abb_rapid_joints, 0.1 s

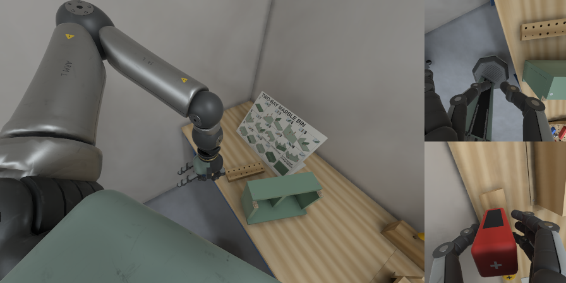R joints 89 53 -134 29 -63 38 -60, 507 -706 165, 0 1 -100, -71 70 1, 63, tips 0 -38 145, 23 37 147, 0 43 146, -23 34 146. L joints 113 36 -116 139 -68 3 -51, 352 154 259, -1 1 -100, 50 -86 -1, 16, tips 0 18 145, 23 -103 129, 0 -16 147, -23 -102 129. Torso joints 854. Base. Camera 125 30 776, 57 28 -77, 43 -90 0
T_ROB_R: MoveAbsJ [88.7,52.9,-134.1,28.8,-63.3,38.4,-59.7], vmax, fine, tool0;
T_ROB_R: g_MoveTo 63.4;
T_ROB_R: Set_thumb [0.0,-37.6,144.8];
T_ROB_R: Set_index [23.0,36.8,146.7];
T_ROB_R: Set_middle [0.0,43.5,146.2];
T_ROB_R: Set_ring [-23.0,34.0,145.7];
T_ROB_L: MoveAbsJ [113.1,36.2,-116.4,139.1,-68.3,3.3,-50.5], vmax, fine, tool0;
T_ROB_L: g_MoveTo 16.2;
T_ROB_L: Set_thumb [0.0,18.1,145.3];
T_ROB_L: Set_index [23.0,-102.6,128.8];
T_ROB_L: Set_middle [0.0,-15.7,146.6];
T_ROB_L: Set_ring [-23.0,-102.4,129.4];
Set_torso [854.4];
Set_base [0.0,0.0,0.0];

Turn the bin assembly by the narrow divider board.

T_ROB_R: MoveAbsJ [96.5,54.4,-135.3,31.7,-69.9,36.0,-63.2], vmax, fine, tool0;
T_ROB_R: g_MoveTo 63.0;
T_ROB_R: Set_thumb [0.0,-38.7,144.6];
T_ROB_R: Set_index [23.0,37.1,146.7];
T_ROB_R: Set_middle [0.0,41.5,146.2];
T_ROB_R: Set_ring [-23.0,37.0,146.7];
T_ROB_L: MoveAbsJ [113.1,36.2,-116.5,139.2,-68.3,3.2,-50.6], vmax, fine, tool0;
T_ROB_L: g_MoveTo 16.0;
T_ROB_L: Set_thumb [0.0,18.3,145.5];
T_ROB_L: Set_index [23.0,-102.3,129.6];
T_ROB_L: Set_middle [0.0,-15.3,146.6];
T_ROB_L: Set_ring [-23.0,-101.9,129.5];
Set_base [0.1,0.1,0.0];
